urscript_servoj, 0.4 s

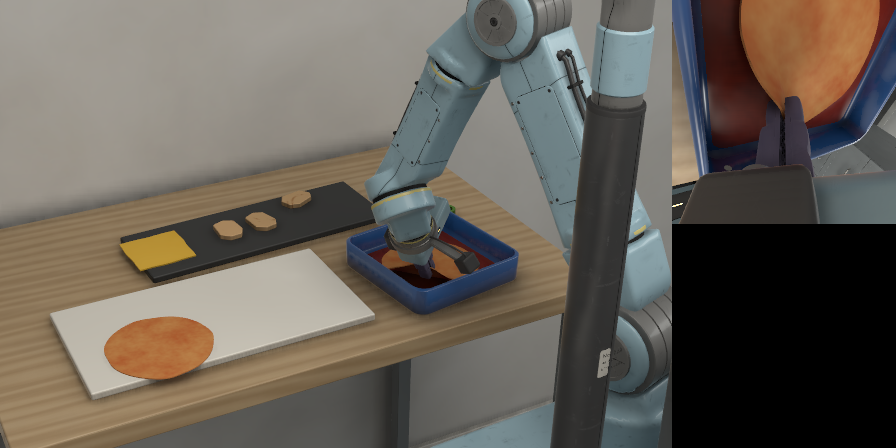R joints -15 25 6 133 -77 41 37, 453 42 38, 27 -42 -86, 48 -72 50, 2. Torso joints 503. Camera -763 842 888, 78 -41 -47, -47 -88 -1
servoj([-0.2643, 0.4287, 0.1003, 2.3189, -1.3462, 0.7103, 0.6386])
rq_move(249)
set_torso([0.503])

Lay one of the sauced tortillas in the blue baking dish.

servoj([-0.2687, 0.4341, 0.1003, 2.3233, -1.3522, 0.7065, 0.6539])
rq_move(253)
